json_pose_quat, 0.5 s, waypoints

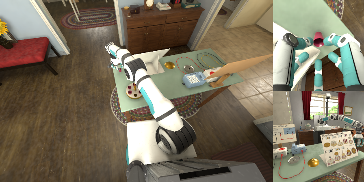R 784 273 90, 18 -11 -98, 98 -4 19, 45, tips 0 -31 147, 29 -10 147, 18 25 146, -18 25 147, -29 -10 146. Base. Camera 12 181 836, 52 -6 -85, -12 -99 0
{"arm": {"position": [0.784, 0.273, 0.090], "rotation": [0.102, 0.722, 0.684, 0.030], "gripper": 0.045, "thumb": [0.000, -0.031, 0.147], "index": [0.029, -0.010, 0.147], "middle": [0.018, 0.025, 0.146], "ring": [-0.018, 0.025, 0.147], "little": [-0.029, -0.010, 0.146]}, "base": [0.000, 0.000, 0.000]}

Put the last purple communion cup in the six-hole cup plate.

{"arm": {"position": [0.797, 0.268, 0.048], "rotation": [0.102, 0.722, 0.684, 0.031], "gripper": 0.038, "thumb": [0.000, -0.025, 0.147], "index": [0.024, -0.008, 0.147], "middle": [0.015, 0.021, 0.147], "ring": [-0.015, 0.021, 0.147], "little": [-0.025, -0.008, 0.147]}}
